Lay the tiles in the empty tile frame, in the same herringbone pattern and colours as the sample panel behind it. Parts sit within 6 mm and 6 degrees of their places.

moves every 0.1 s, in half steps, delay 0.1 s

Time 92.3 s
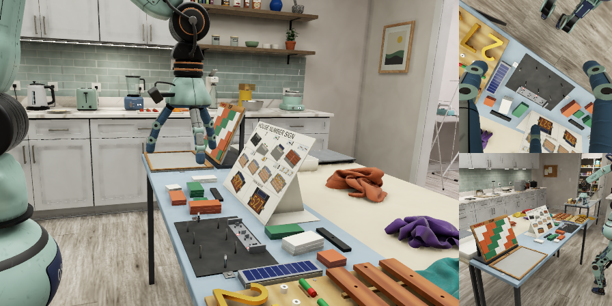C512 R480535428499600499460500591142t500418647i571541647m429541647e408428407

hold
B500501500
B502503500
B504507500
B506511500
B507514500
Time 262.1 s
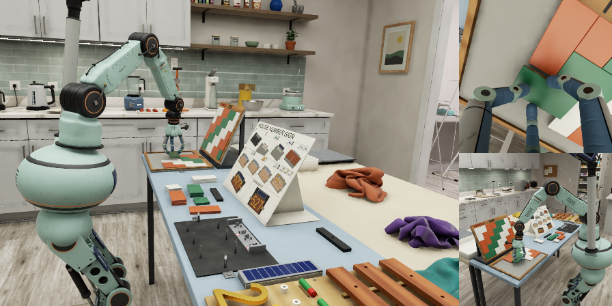C512 R428593690495599513531514406036t500482642i529510646m473508646e407465629

hold
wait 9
R500504497500498500500
R500508497503498500500
R500510497
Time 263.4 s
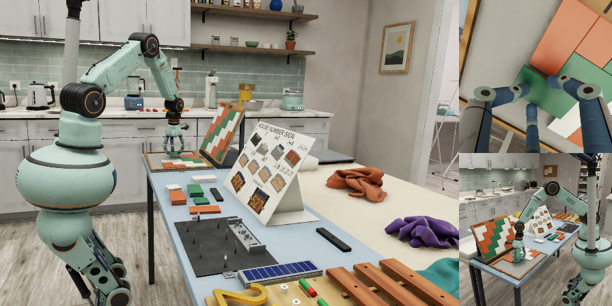C512 R428594690495599514532515407036t500482642i529510646m473508646e408465629

R500510497
R502510499
R503510500
R503506498
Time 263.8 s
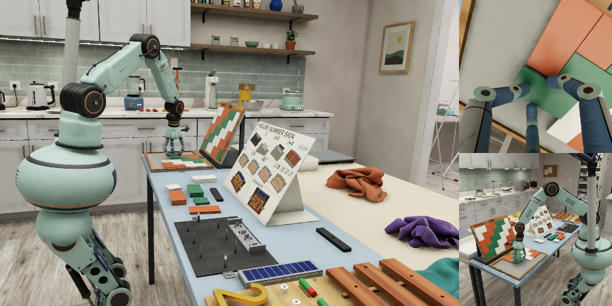C512 R428597690495599515532516407036t500482642i529510646m473509646e409466630

R503502498
R502500499
hold
hold
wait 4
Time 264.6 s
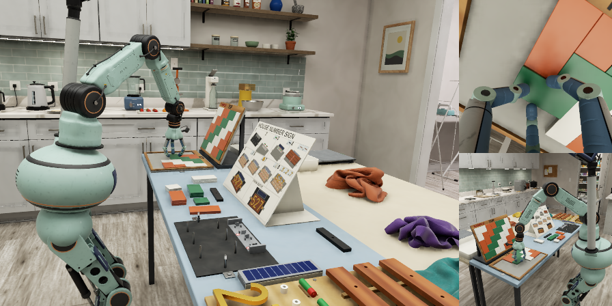C512 R429597689495599515532516407035t500482642i528509646m472508646e409467630

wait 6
Rt500499500i484495494m516495494
R500498503t500490503i493500498m506500498
R500492503t500475505i508511501m490510501
R500484497500498500500t500467504i518517501m481516501
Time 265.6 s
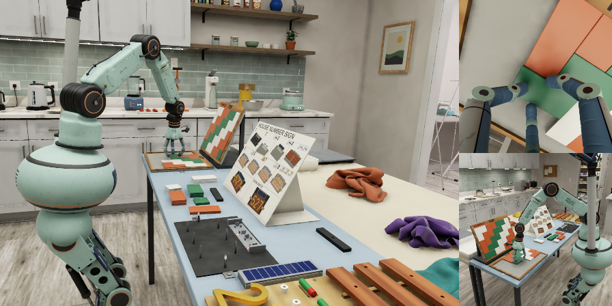C512 R429597690495599515532516407039t500476644i528510646m472508646e409467630

R507468482500492500500t500475501i519516500m480518500
R517454464500484500500i513509500m488511500
R531452433500468500500
R543464406500454500500
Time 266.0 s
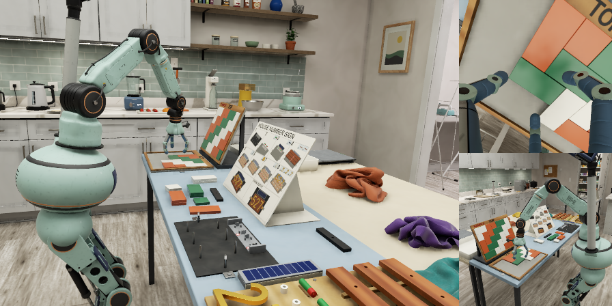C512 R432588681493599514545516412091t500447647i546526647m454526647e409459622

R551480392500448500500
R554492387497444500500
R556498386497444500500
R553502385499444498500
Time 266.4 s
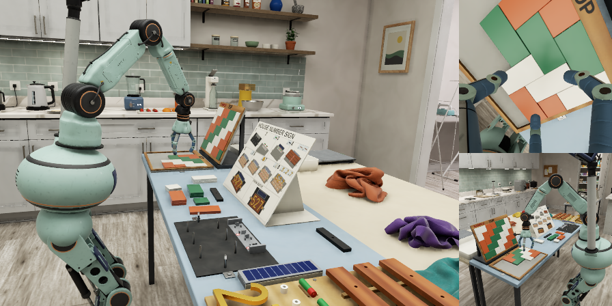C512 R444585657488599510576516437092t500446647i547527647m453527647e416453610

R554502384499444498500
R554500384497444500500
R553502385497444500500
R553504385499442498500
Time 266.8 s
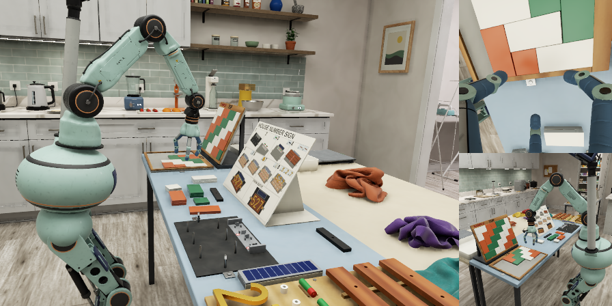C512 R455585631484599505595516474092t500446647i547527647m453527647e422452599

R554510384499442498500
R554518387496444498500
R552524394496448498500
R545528404497454500500
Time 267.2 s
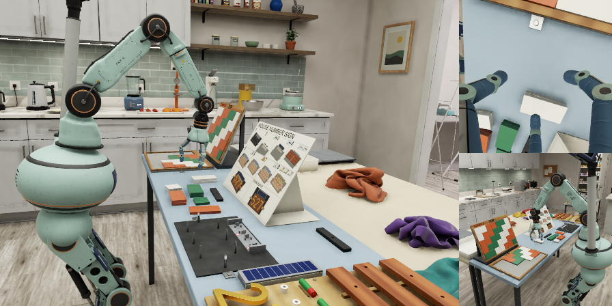C512 R467588606484599498597516515092t500446647i547527647m453527647e430454590

R529520437499468498500
R517512467499482498500
R506506488
R502502499
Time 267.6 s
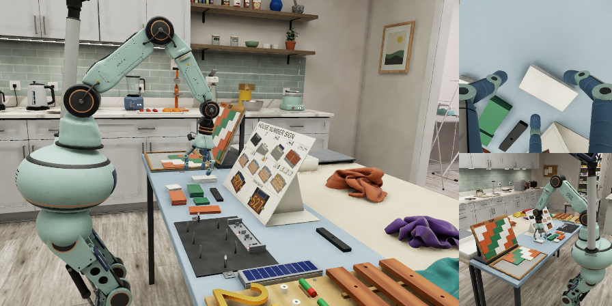C512 R471591597485599496594516531092t500446647i547527647m453527647e433456586

hold
hold
R501518502499498498500t500506500i495498500m505497500
R501534502t500512500i490495500m510494500
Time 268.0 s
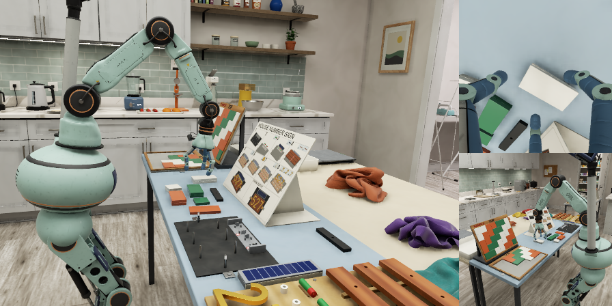C512 R471593597485599495594515531090t500448647i546526647m454526647e434457587

R501532502500498500500t500512500i490494500m510494500
R500518500t500512500i490494500m510494500
R500508500t500512500i489494500m511494500
Rt500512500i489494500m511494500
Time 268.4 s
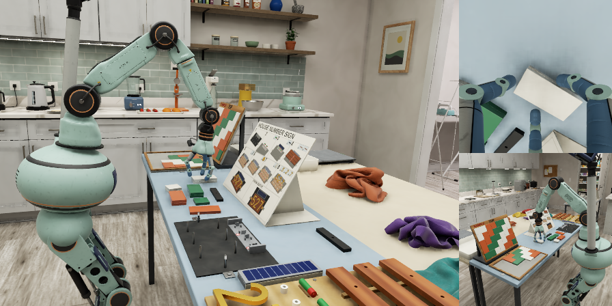C512 R471597597485599495593515532060t500463647i534519647m466519647e436460588

Rt500512500i489494500m511494500
Ri495497500m502499499
Rt500501499i495498498m506498498
Rt500500498i493497496m508497496
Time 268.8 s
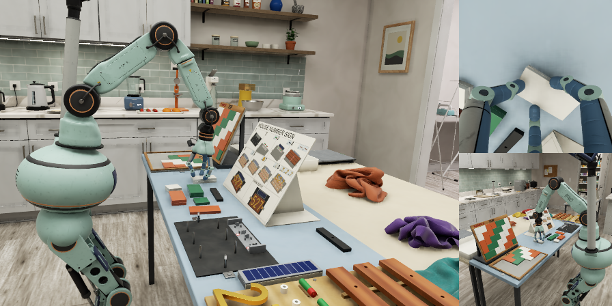C512 R471597597486599495593515532045t500474647i528515647m471515647e436460588

Ri493497497m508497497
Rt500505499i490496497m511495497
Rt500505499i489496497m512495497
Rt500505499i487496497m513495497
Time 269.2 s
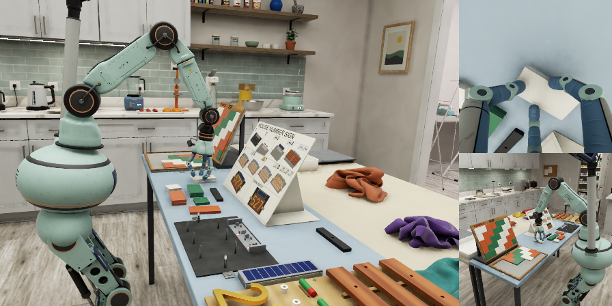C512 R471597597486599495593515532040t500477645i528513646m472512646e436460588

Rt500503499i486496496m514496496
Rt500503499i485495495m515496495
Rt500503499i484495495m516495495
Rt500503499i483495494m517495494
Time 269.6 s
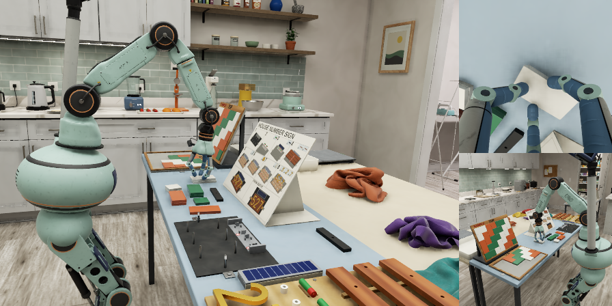C512 R471597597485599495593515532037t500481644i528511646m472511646e436460588

R500498500t500503499i482495494m518495494
R500494500i481495493m519495493
R497480510500504500500m519496493
R494464525500510500500
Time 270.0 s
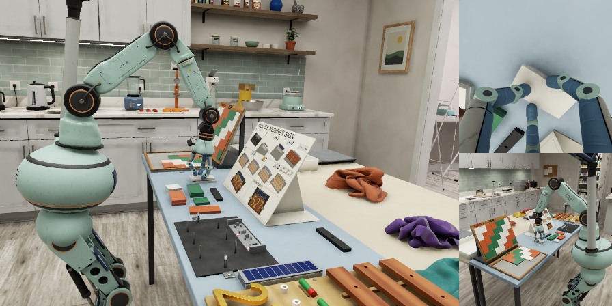C512 R471596598485599495594515531034t500484643i528509646m472508646e435459588

R488454553500518500500
R481450586500530500500
R476458610500540500500
R474474619501544502500
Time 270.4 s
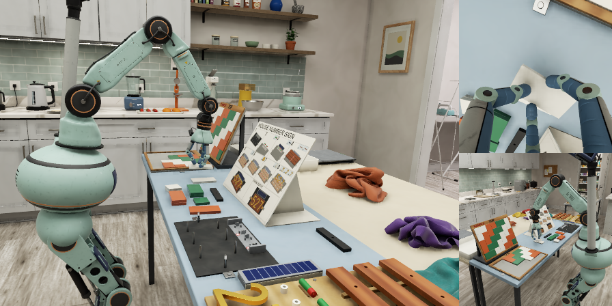C512 R467586615485599497598515510034t500484643i528509646m472508646e428454594

R473488622501544502500
R474496619503544500500
R473500622503546500500
R473500622503546500500
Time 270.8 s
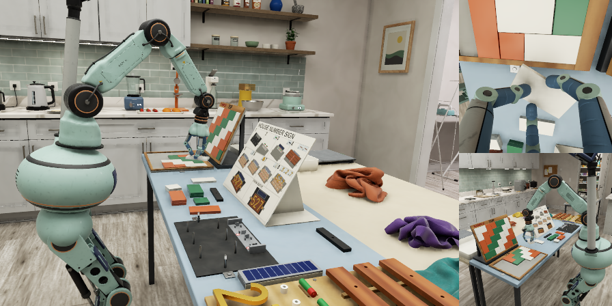C512 R461584642485599503596515477034t500484643i528509646m472508646e424457605

R473500622502544499500
R475498621502544499500
R473498622503544500500
R472500620503544500500
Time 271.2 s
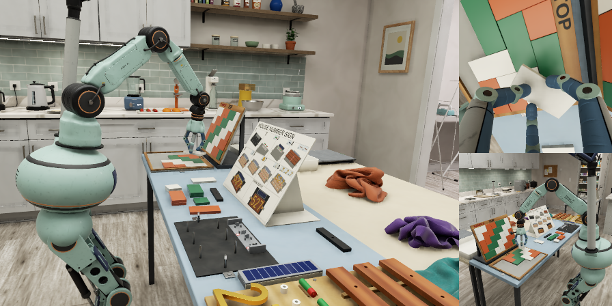C512 R456584669487599507583515446034t500484643i528509646m472508646e421462616

R473502622501546502500
R474504619500544500500
R473512622502544499500
R473522622503544500500
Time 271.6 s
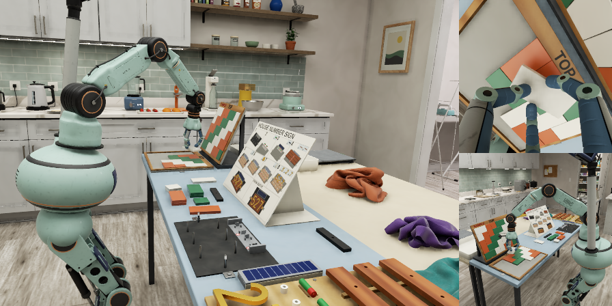C512 R450586696491599511560514421034t500484643i528509646m472508646e416472629

R474530616503544500500
R477532607502540499500
R482526585502532499500
R491516547502518499500
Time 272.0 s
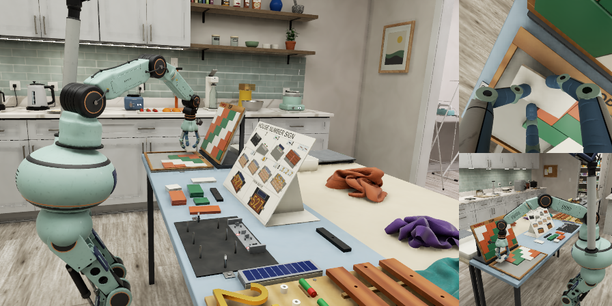C512 R444592719495599513535514407034t500484643i528509646m472508646e412489641

R498508520502508499500
R501502507
hold
hold
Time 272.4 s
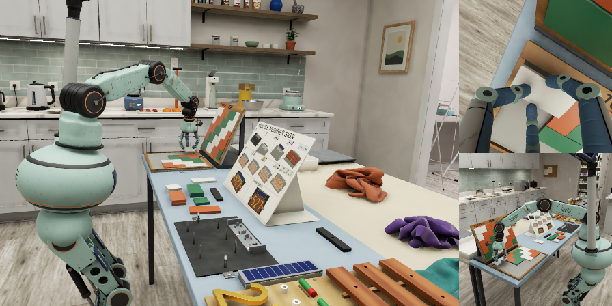C512 R444593722496599514532514406034t500484643i528509646m472508646e412492643

hold
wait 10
R500504497
R502510496
R500512497498500501500
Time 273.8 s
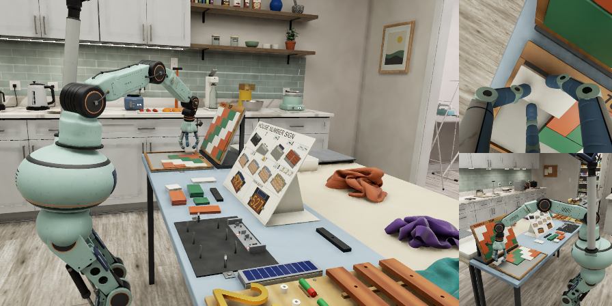C512 R444594721496599514532514406034t500484643i528509646m472508646e412493643

R500512500
R500512500
R502512499
R504508499
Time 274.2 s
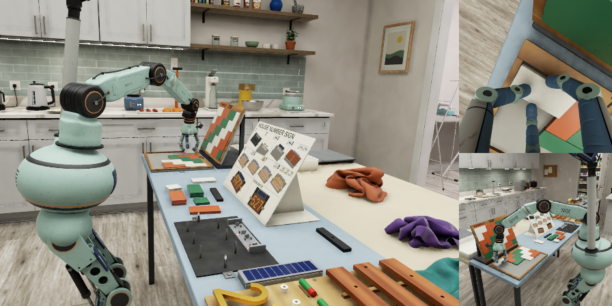C512 R444597721495599513532514406034t500484643i528509646m472508646e412495643

R506504501
hold
hold
hold
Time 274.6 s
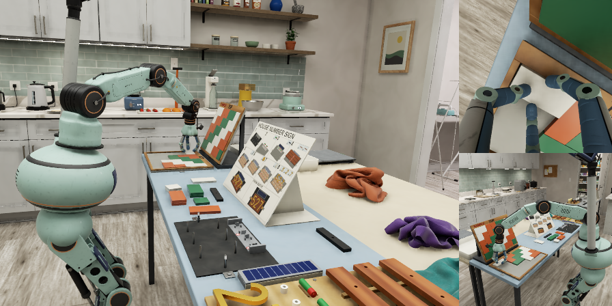C512 R445598721495599513532514406034t500484643i528508646m472509646e413496643

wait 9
Rt500499500i484495494m516495494
R500498503t500490502i493500497m507500497
R500494503t500478504i505507500m495507500
R500486497t500475504i512511501m489511501
R502466480500496500500t500482502i513512501m488512501
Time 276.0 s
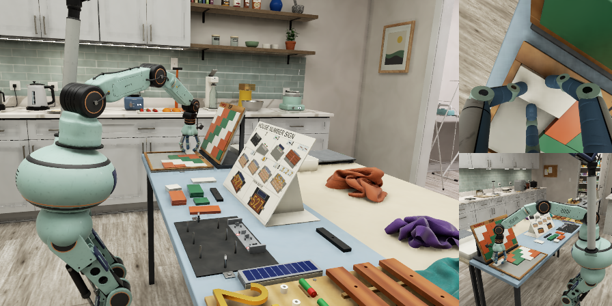C512 R445597721495599513532514406047t500469646i529512646m471512646e413495643

R507450459500490500500i507509500m493509500
R511442423500484500500i502505500m498505500
R518446392500478500500i499502500
R520460373500474500500
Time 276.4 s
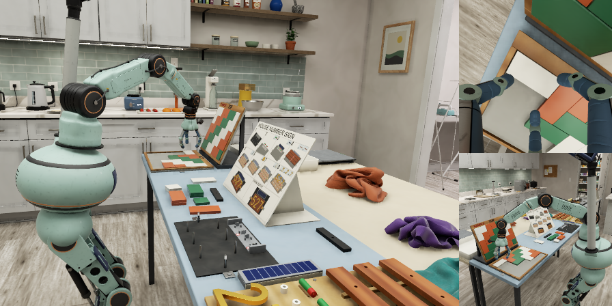C512 R447586709494599513540514410073t500456647i539522646m462522647e414476633

R521480370499474498500
R521492367497474500500
R522500369498472501500
R524502368498472501500
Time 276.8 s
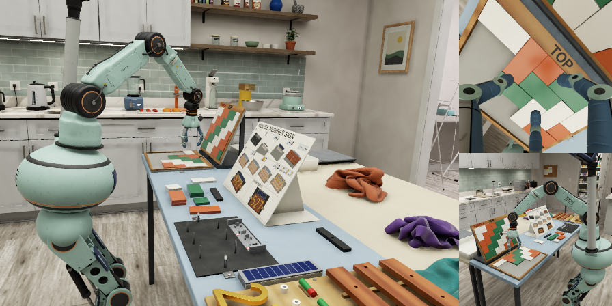C512 R451582680492599512558514420072t500456647i538522646m462522647e417461618

R522502369497474500500
R523502366497472500500
R522500369498472501500
R522500369498474501500
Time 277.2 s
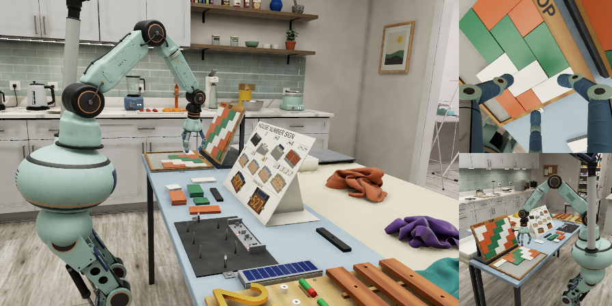C512 R456582651489599510573515433072t500456647i538522646m462522647e420453604

R522502369499474498500
R522502369497472500500
R523502370497472500500
R525502369497474500500
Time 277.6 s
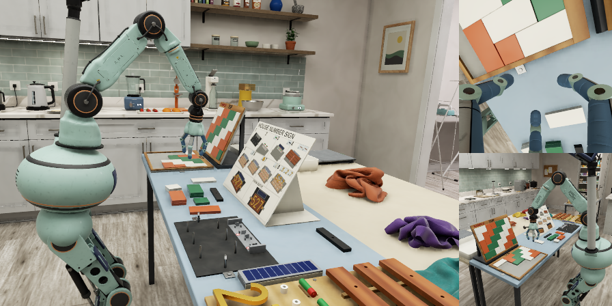C512 R460582622488599508585515450072t500456647i538522646m462522647e422449591

R523500366497474500500
R522500369498472501500
R524500368498472501500
R524502365497472500500
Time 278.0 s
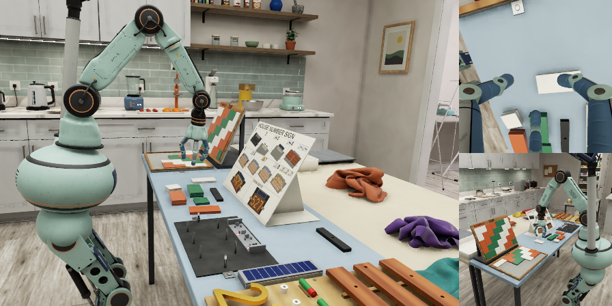C512 R465582593486599506594516468072t500456647i538522646m462522647e425447578

R524502368497474500500
R523500370497474500500
R523502366497472500500
R524506365497472500500
